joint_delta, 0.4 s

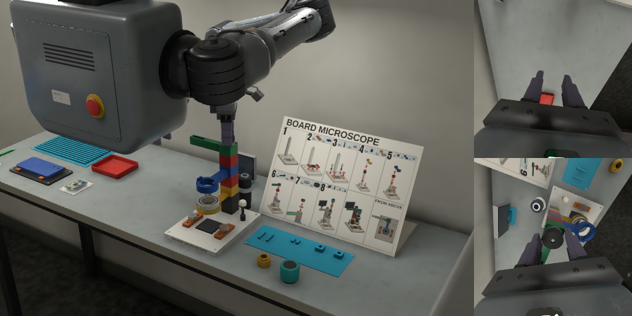R joints 97 8 -109 97 -71 5 60, 428 5 250, 0 0 -100, -87 -49 0, 47. L joints 96 46 -123 104 -61 -2 -123, 454 276 177, 0 0 -100, -100 0 0, 38. Torso joints 511. Base. Camera -789 -844 914, 74 50 -44, 55 -83 -2

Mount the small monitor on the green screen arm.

R558511468519531547481500 L470402520403505530514500 B500500500
